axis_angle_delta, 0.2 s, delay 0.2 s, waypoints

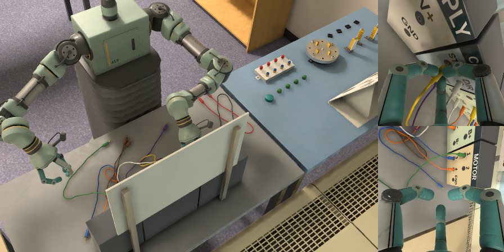R 492 -450 1088, 46 32 -83, 83 -48 28, 27, tips 0 -22 133, 19 11 132, -19 10 133. L 638 34 975, 74 0 -68, 68 0 74, 9, tips 0 11 131, 12 -6 132, -12 -6 132. Base. Camera 1300 -538 2317, -49 37 -79, 57 82 3

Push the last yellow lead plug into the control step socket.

right position: 0.1 0.0 0.0; gripper: 2.6; index: 0.0 -0.1 0.0; middle: 0.0 0.0 0.0
left position: 0.7 0.0 0.3; rotation: 0.01 -1.00 -0.02 9.3; gripper: 0.0; thumb: 0.0 0.1 0.1; index: -1.3 0.3 -0.9; middle: 1.2 0.2 -0.8
base: 0.0 0.0 0.0
